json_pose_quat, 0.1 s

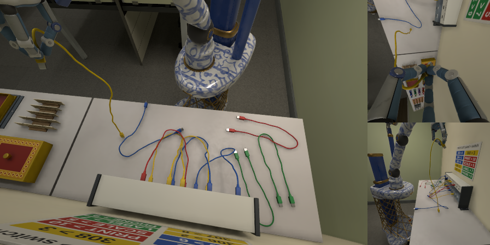R 576 -79 1335, 35 -6 -93, 94 -4 35, 6, tips 0 -14 145, 4 1 144, -13 8 145. Base. Camera 629 330 1566, -32 -28 -90, -56 83 -5
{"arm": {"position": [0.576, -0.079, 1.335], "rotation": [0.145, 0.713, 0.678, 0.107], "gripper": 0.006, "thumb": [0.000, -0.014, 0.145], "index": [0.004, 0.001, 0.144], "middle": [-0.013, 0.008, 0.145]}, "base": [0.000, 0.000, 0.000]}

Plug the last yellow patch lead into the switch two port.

{"arm": {"position": [0.541, -0.045, 1.357], "rotation": [0.161, 0.725, 0.654, 0.144], "gripper": 0.000, "thumb": [-0.001, -0.002, 0.139], "index": [0.002, -0.001, 0.143], "middle": [0.000, -0.007, 0.135]}}
